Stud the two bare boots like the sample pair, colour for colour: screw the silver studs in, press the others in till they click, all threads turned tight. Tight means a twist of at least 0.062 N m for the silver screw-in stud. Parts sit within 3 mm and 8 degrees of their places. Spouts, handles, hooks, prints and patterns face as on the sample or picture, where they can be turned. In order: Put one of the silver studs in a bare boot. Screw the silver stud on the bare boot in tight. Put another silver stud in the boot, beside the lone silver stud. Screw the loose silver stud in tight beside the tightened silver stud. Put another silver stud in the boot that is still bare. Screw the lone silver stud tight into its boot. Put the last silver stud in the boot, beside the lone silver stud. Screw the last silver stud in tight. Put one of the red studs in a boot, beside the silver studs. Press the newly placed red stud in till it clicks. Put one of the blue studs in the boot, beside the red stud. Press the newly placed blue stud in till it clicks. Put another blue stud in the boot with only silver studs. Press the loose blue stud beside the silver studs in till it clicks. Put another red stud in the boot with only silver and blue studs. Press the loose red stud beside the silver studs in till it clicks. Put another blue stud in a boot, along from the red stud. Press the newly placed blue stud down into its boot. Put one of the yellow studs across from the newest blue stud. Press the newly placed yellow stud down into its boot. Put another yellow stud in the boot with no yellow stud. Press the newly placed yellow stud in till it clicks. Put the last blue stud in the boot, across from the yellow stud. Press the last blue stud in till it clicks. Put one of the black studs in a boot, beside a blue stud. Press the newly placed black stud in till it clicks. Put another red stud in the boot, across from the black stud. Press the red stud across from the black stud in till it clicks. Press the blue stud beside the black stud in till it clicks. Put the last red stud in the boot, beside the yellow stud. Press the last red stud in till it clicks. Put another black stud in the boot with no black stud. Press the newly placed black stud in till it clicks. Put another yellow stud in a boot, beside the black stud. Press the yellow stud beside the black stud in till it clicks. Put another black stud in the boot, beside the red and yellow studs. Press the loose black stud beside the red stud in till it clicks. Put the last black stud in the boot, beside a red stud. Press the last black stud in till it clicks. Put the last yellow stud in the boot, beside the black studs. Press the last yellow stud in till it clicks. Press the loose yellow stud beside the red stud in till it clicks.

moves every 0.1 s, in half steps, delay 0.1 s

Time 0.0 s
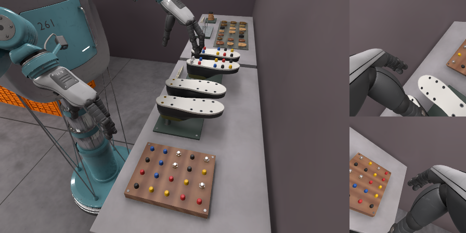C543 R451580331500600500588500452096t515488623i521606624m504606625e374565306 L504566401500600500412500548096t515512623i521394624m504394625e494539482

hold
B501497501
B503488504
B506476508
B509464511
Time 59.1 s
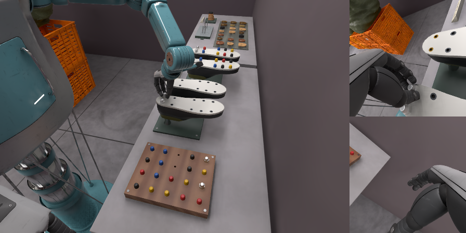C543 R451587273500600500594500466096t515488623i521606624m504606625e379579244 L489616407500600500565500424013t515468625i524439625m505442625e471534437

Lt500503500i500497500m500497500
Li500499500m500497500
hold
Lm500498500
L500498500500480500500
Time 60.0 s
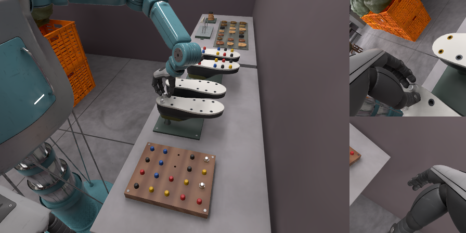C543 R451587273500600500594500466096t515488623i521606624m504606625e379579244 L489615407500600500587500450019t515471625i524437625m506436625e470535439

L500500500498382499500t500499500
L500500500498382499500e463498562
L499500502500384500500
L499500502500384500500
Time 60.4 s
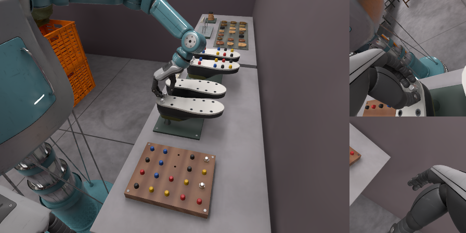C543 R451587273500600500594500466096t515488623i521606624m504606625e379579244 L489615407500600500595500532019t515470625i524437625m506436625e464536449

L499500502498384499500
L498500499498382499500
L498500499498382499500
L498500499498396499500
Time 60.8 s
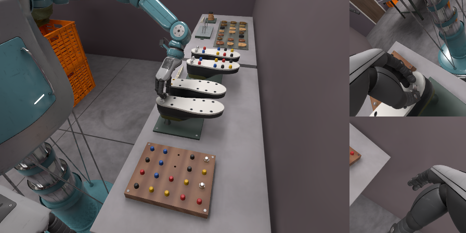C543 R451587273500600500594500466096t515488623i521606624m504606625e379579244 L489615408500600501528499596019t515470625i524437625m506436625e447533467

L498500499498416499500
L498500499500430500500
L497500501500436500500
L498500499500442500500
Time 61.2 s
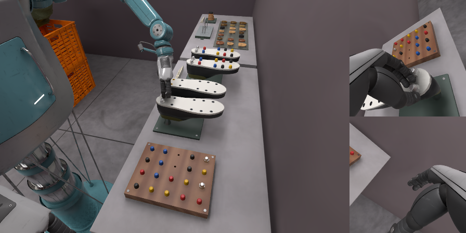C543 R451587273500600500594500466096t515488623i521606624m504606625e379579244 L489615408500600501474499596019t515470625i524437625m506436625e440531472

L498500499497446501500
L499500497497450501500
L498500499500450500500
L500500500500448500500
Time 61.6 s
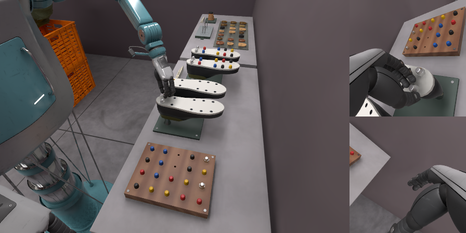C543 R451587273500600500594500466096t515488623i521606624m504606625e379579244 L488615407499600500435500576019t515470625i524437625m506436625e435529474

L503500499500440500500
L503500499500434500500
L503498499501430498500
L503498499501416498500e539514478
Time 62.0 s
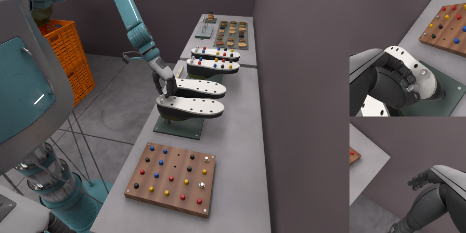C543 R451587273500600500594500466096t515488623i521606624m504606625e379579244 L488616408499600500409499541019t515470625i524437625m506436625e437531473

L501500498498396499500
L503498499499384497500
L500502500500382500500e580540427
L500500500502382501500
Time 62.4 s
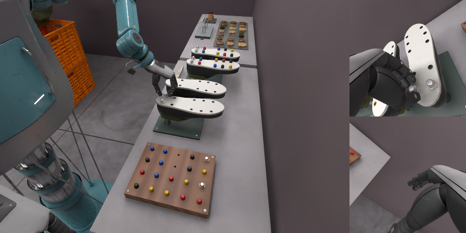C543 R451587273500600500594500466096t515488623i521606624m504606625e379579244 L489615407500600499402500479019t515470625i524437625m506436625e447535467

L500500500502382501500
L498500499501380503500e551534425
L498502499501382503500
L499502497501400503500
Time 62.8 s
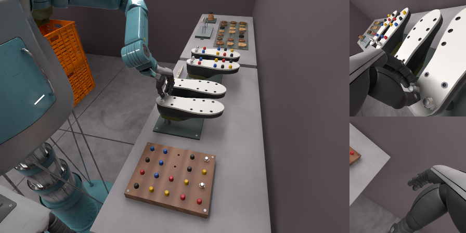C543 R451587273500600500594500466096t515488623i521606624m504606625e379579244 L489615408501600499452500412019t515470625i524437625m506436625e460543451

L498504499501428503500e515514467
L500504500500446500500
L502504501500456500500e496530486
L502504501499474502500
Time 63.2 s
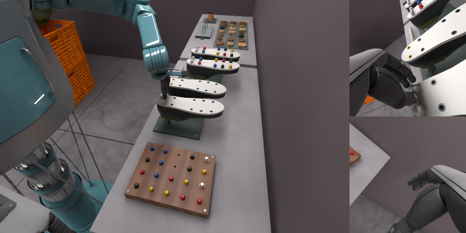C543 R451587273500600500594500466096t515488623i521606624m504606625e379579244 L489616407500600500508500400019t515470625i524437625m506436625e464547444

hold
hold
Lt500499500
Lt500494500i500505500m500504500
hold
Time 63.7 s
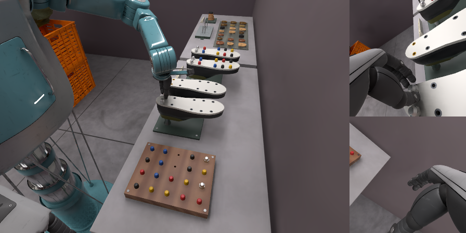C543 R451587273500600500594500466096t515488623i521606624m504606625e379579244 L489616407500600500520500402019t515470625i524437625m506436625e463550443

Lt500497500i500505500m500505500
Lt500500499i500505500m500505500
Li500505500m500499500
Lt500496499i500501499m500501499
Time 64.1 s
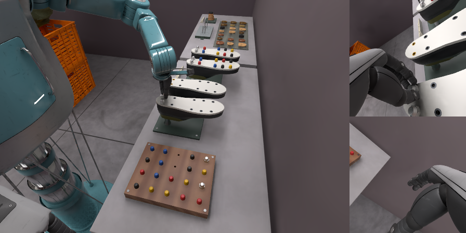C543 R451587273500600500594500466096t515488623i521606624m504606625e379579244 L489616407500600500520500402012t515468625i524442626m506440626e463550443

Lt501487497i499502498m500504498
Lt501482495i498505498m500507497
L498500499501522498500t501484495i498506498
L498500499501556498500m499507497
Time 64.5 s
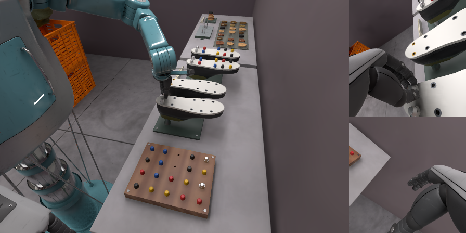C543 R451587273500600500594500466096t515488623i521606624m504606625e379579244 L489616407500600500518500402009t515465624i524443625m507440625e463550444

L497502501500586500500
L497502501500606500500t501485495i499508497m499508497
L497502501500616500500t501483494m500509496
L497502501500618500500t501481493i498509497m500510496
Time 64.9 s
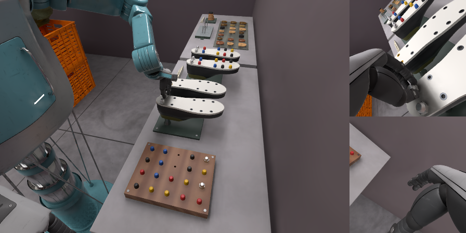C543 R451587273500600500594500466096t515488623i521606624m504606625e379579244 L489616407500600500455500411008t516465624i524443625m506441625e458546453

L499502502500618500500
L499502502500618500500
L499502502500618500500
L499502502500618500500
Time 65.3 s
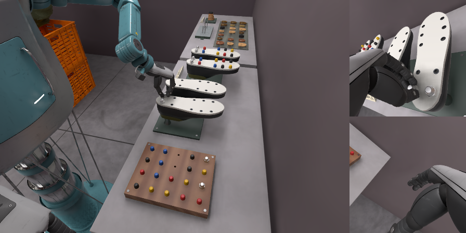C543 R451587273500600500594500466096t515488623i521606624m504606625e379579244 L489616407500600500406500465008t515465624i524444625m507441625e449539464

L498502504500606500500
L500502504500588500500
L501502503499574502500
L501502503497568501500
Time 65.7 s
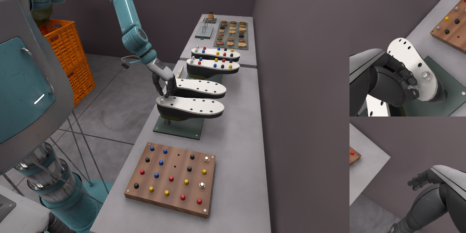C543 R451587273500600500594500466096t515488623i521606624m504606625e379579244 L488616407500600501408500539008t515465624i524444625m507441625e437531473

L501502503497560501500
L501502503500552500500
L502502501500548500500
L504502502500548500500
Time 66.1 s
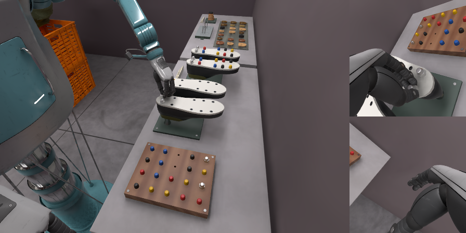C543 R451587273500600500594500466096t515488623i521606624m504606625e379579244 L488616407500600501437499578007t515465624i524444625m507441625e436530474

L504502502500552500500
L504502502500558500500
L502502501500562500500
L503502499497564501500e534508479
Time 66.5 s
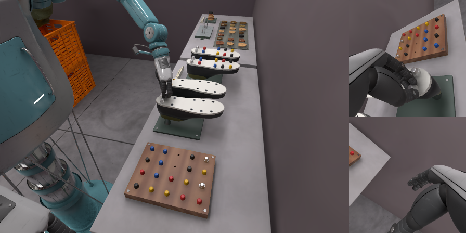C543 R451587273500600500594500466096t515488623i521606624m504606625e379579244 L488616408500600501472499596007t515465624i524444625m507441625e440531472

L503502499499578502500
L503502499500600500500
L503502499500614500500
L503502499500618500500t500485495i499506497m499508496e574520429
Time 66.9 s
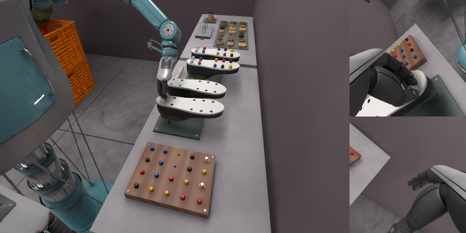C543 R451587273500600500594500466096t515488623i521606624m504606625e379579244 L488616408500600500523500597007t515465624i523444625m507441625e447534467

L502504496502620501500t500487496i499505498m499507497
L502502496502620501500t499492498i500503499m499505498
L502502496502620501500
L502502496501618498500t499489497e546502431
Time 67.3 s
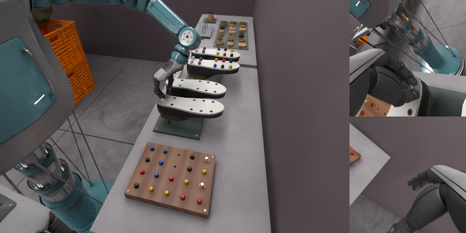C543 R451587273500600500594500466096t515488623i521606624m504606625e379579244 L488616408500600499589500546008t516466625i524444625m506442625e461538452

L500502496501618498500t499488496
L499502497503620499500t499487495i499504498m500506497
L499502497502612501500t499486495i498505498e519494465
L499502497502598501500t499485495m500507497
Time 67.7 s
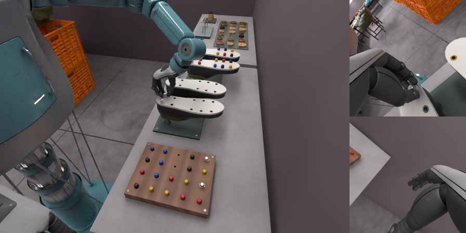C543 R451587273500600500594500466096t515488623i521606624m504606625e379579244 L489616408500600499593499464008t516466624i524444625m506442625e468537441

L499502497502566501500
hold
L496502498501506498500
hold
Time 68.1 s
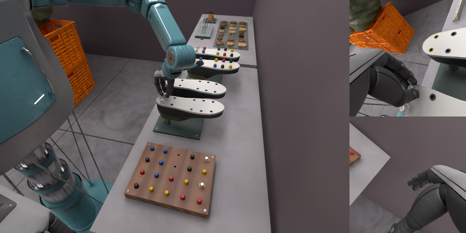C543 R451587273500600500594500466096t515488623i521606624m504606625e379579244 L489616407499600500565500424008t516465624i524443625m506441625e470536438

L498502499
Lt499491498i499504499m500505498
Lt500498500i500501500m500501500
Lt500501500i500499500m500499500
Lt500501500i500498500m500499500
Lt500501500i500498500m500498500
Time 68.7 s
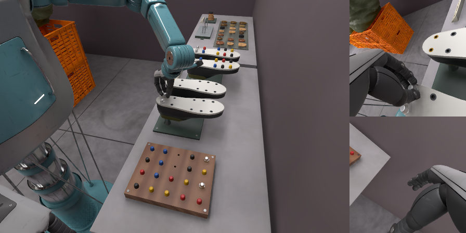C543 R451587273500600500594500466096t515488623i521606624m504606625e379579244 L489616407500600500565500424011t517467625i524442625m506440625e470536438

Lt499502500i500497500m500497500
Lt499503499i500497499m500497499
Lt499503499m500498500
Li500499500m500499500
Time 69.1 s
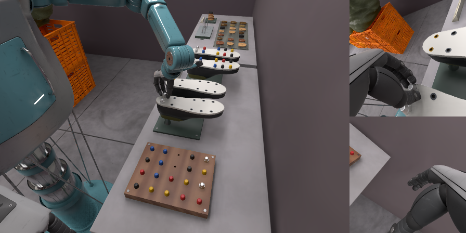C543 R451587273500600500594500466096t515488623i521606624m504606625e379579244 L489616407500600500565500424018t516470624i524438625m506437625e470536438

Lt499501500i500498500
L500498500500490500500
L500496500500458500500i500499500
L500494500500424500500i500499501
L502496501500400500500e489502521
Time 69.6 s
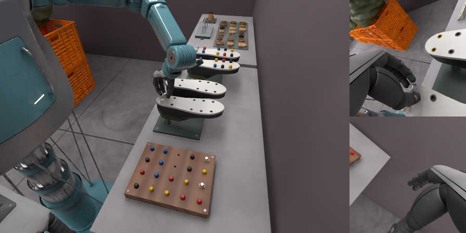C543 R451587273500600500594500466096t515488623i521606624m504606625e379579244 L489616407500600500574500433019t515471624i524437625m506437625e469537439

L500500500499388502500
L500500500500384500500
L500500500500382500500e464498558
L499500502498382499500
